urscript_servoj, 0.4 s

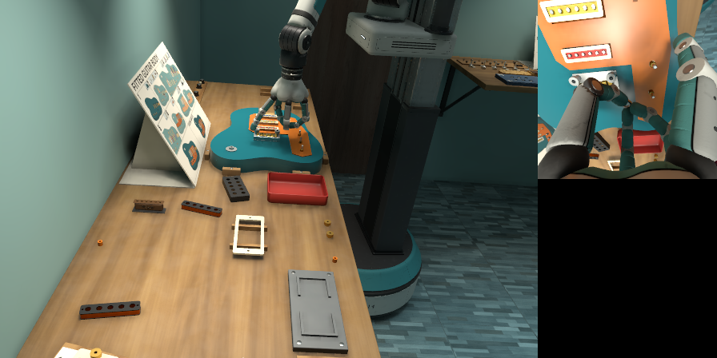R joints -47 48 97 0 34 -68, 436 406 88, 0 0 -100, -43 90 0, 10, tips 0 -13 133, 93 -30 143, 7 10 132, -8 11 133, -94 -31 143. Torso joints 830. Base. Camera 636 1629 600, -11 -87 -49, -99 9 7
servoj([-0.8225, 0.8464, 1.6950, -0.0035, 0.5986, -1.1945])
rq_move(239)
set_thumb([0.000, -0.013, 0.133])
set_index([0.093, -0.030, 0.143])
set_middle([0.007, 0.010, 0.132])
set_ring([-0.008, 0.011, 0.133])
set_little([-0.094, -0.031, 0.143])
set_torso([0.830])
set_base([0.000, 0.000, 0.0000])

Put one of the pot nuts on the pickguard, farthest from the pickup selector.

servoj([-0.9455, 0.9155, 1.5868, 0.0085, 0.6335, -1.0640])
rq_move(255)
set_thumb([0.000, -0.009, 0.130])
set_middle([0.005, 0.009, 0.131])
set_ring([-0.005, 0.008, 0.130])
set_base([0.000, 0.000, -0.0002])
